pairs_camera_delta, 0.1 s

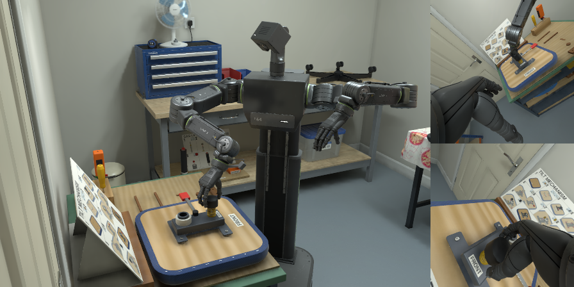R -13 204 1449, 2 92 38, -73 27 -62, 59, tips 12 3 105, 20 75 106, 5 75 105, -8 34 51, -18 34 46. L 390 3 1408, 2 93 37, 89 -18 42, 81, tips 13 10 103, 18 -89 104, 3 -90 105, -11 -90 102, -24 -88 86. Base. Camera 890, -1 -93 -36

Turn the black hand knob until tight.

R: position x=+0 y=+0 z=+0 grip=-1 thumb thumb_x=+1 thumb_y=+1 thumb_z=+0 index index_x=+0 index_y=+0 index_z=+0 middle middle_x=+0 middle_y=+0 middle_z=+0 ring ring_x=+0 ring_y=+0 ring_z=+1 little little_x=+0 little_y=+0 little_z=+2 | L: position x=+0 y=+0 z=+0 | base forward=+0 left=+0 turn_left=+0.0
